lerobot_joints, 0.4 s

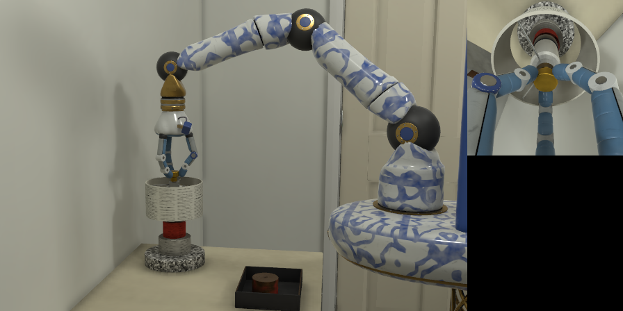R joints 11 43 29 74 -21 69 3, 612 55 233, 0 -1 -100, 96 27 0, 21, tips 0 -18 146, 17 8 146, -16 10 147. Torso joints 567. Base. Camera -10 1356 489, 33 -93 -15, -94 -34 0
{"j1.pos": 11.2, "j2.pos": 43.0, "j3.pos": 29.0, "j4.pos": 73.7, "j5.pos": -21.2, "j6.pos": 68.7, "j7.pos": 3.3, "grip.pos": 15, "thumb_x.pos": 0.0, "thumb_y.pos": -17.8, "thumb_z.pos": 146.5, "index_x.pos": 17.4, "index_y.pos": 8.1, "index_z.pos": 146.0, "middle_x.pos": -16.2, "middle_y.pos": 10.1, "middle_z.pos": 146.6, "t1.pos": 566.7, "forward.pos": 0.0, "left.pos": 0.0, "turn_left.pos": 0.0}

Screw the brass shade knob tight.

{"j1.pos": 3.6, "j2.pos": 41.1, "j3.pos": 15.8, "j4.pos": 73.4, "j5.pos": -11.8, "j6.pos": 67.2, "j7.pos": 53.9, "grip.pos": 5, "thumb_x.pos": 0.0, "thumb_y.pos": -5.9, "thumb_z.pos": 140.9, "index_x.pos": 0.1, "index_y.pos": 4.9, "index_z.pos": 138.0, "middle_x.pos": -3.4, "middle_y.pos": -1.3, "middle_z.pos": 138.6, "t1.pos": 566.8, "forward.pos": 0.1, "left.pos": 0.0, "turn_left.pos": 0.0}
